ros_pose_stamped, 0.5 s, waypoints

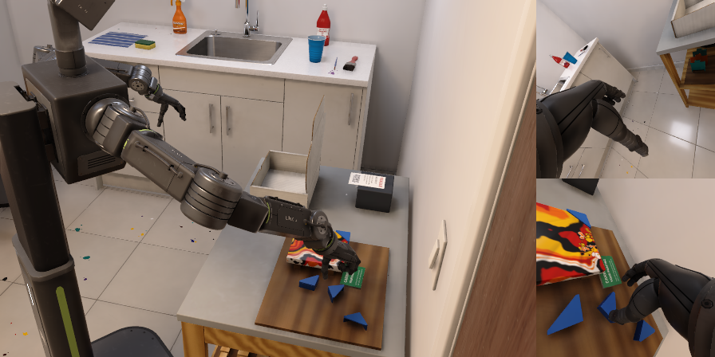R 457 -537 896, 0 0 -100, 96 -27 0, 54, tips 12 6 104, 20 73 105, 5 73 105, -8 34 55, -18 33 50. L 466 352 973, 0 0 -100, -100 0 0, 81, tips 13 10 103, 18 -89 104, 3 -90 105, -11 -90 102, -24 -88 86. Base. Camera -294 -1221 1763, 52 68 -51, 80 -60 2
right_pose: {position: {x: 0.4574, y: -0.5375, z: 0.8964}, orientation: {x: -0.797, y: -0.604, z: 0.002, w: 0.001}}
right_gripper: {position: 0.0540}
right_thumb: {thumb_x: 0.0121, thumb_y: 0.0062, thumb_z: 0.1045}
right_index: {index_x: 0.0201, index_y: 0.0729, index_z: 0.1050}
right_middle: {middle_x: 0.0052, middle_y: 0.0726, middle_z: 0.1052}
right_ring: {ring_x: -0.0082, ring_y: 0.0336, ring_z: 0.0554}
right_little: {little_x: -0.0181, little_y: 0.0326, little_z: 0.0499}
left_pose: {position: {x: 0.4660, y: 0.3518, z: 0.9732}, orientation: {x: 0.707, y: -0.707, z: -0.001, w: 0.001}}
left_gripper: {position: 0.0806}
left_thumb: {thumb_x: 0.0127, thumb_y: 0.0104, thumb_z: 0.1033}
left_index: {index_x: 0.0177, index_y: -0.0891, index_z: 0.1042}
left_middle: {middle_x: 0.0034, middle_y: -0.0895, middle_z: 0.1052}
left_ring: {ring_x: -0.0105, ring_y: -0.0901, ring_z: 0.1021}
left_little: {little_x: -0.0236, little_y: -0.0879, little_z: 0.0857}
base: {forward: 0.0000, left: 0.0000, turn_left: 0.000}

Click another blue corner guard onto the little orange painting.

right_pose: {position: {x: 0.4567, y: -0.5390, z: 0.8521}, orientation: {x: -0.800, y: -0.600, z: 0.000, w: -0.001}}
right_gripper: {position: 0.0538}
right_thumb: {thumb_x: 0.0122, thumb_y: 0.0062, thumb_z: 0.1045}
right_index: {index_x: 0.0198, index_y: 0.0728, index_z: 0.1050}
right_middle: {middle_x: 0.0051, middle_y: 0.0723, middle_z: 0.1050}
right_ring: {ring_x: -0.0082, ring_y: 0.0336, ring_z: 0.0555}
right_little: {little_x: -0.0179, little_y: 0.0326, little_z: 0.0499}
left_pose: {position: {x: 0.4657, y: 0.3518, z: 0.9732}, orientation: {x: 0.707, y: -0.707, z: 0.000, w: 0.001}}
